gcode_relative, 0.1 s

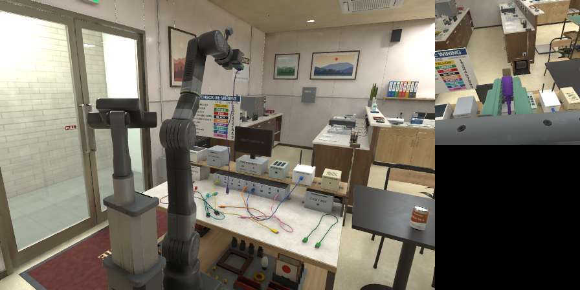R 457 -22 739, 95 -4 -31, -5 -100 0, 14. Base. Camera -555 -516 656, 83 50 -24, 51 -86 2

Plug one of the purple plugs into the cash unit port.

G91 G1 X0.0 Y0.0 Z0.0 A0.0 B0.0 C0.0 S0.0
